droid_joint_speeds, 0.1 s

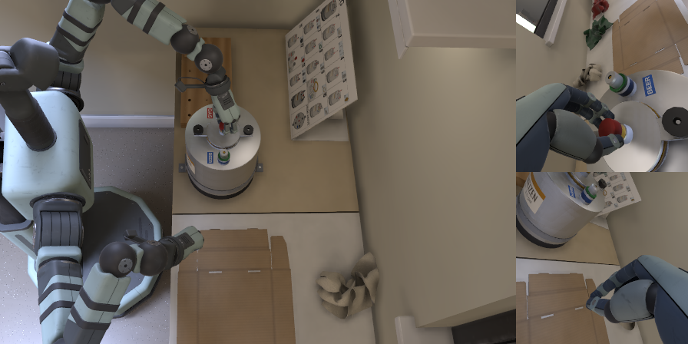R joints 159 78 68 133 78 -26 -60, 361 -263 1048, 0 0 -100, 83 56 0, 0, tips 13 37 104, 14 46 105, 5 37 57, -8 35 50. L joints 153 18 29 103 2 -34 -50, 486 56 1040, -1 1 -100, -44 90 1, 17, tips 13 -24 104, 20 -53 105, 3 -54 105, -8 -34 50. Torso joints 653. Base. Camera 372 -599 2264, 14 38 -91, 99 -14 9

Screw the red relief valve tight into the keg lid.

[0.00, 0.01, 0.00, 0.00, 0.00, 0.00, 0.00, 0.99, 0.000, 0.000, 0.000, 0.000, 0.000, 0.000, 0.000, 0.000, 0.000, 0.000, 0.000, 0.000, -0.54, -0.09, 0.02, -0.83, -0.71, -1.29, -1.07, 0.98, 0.000, 0.000, 0.000, 0.000, 0.000, 0.000, 0.000, 0.000, 0.000, 0.000, -0.005, -0.014, 0.000, 0.000, 0.000, 0.00]
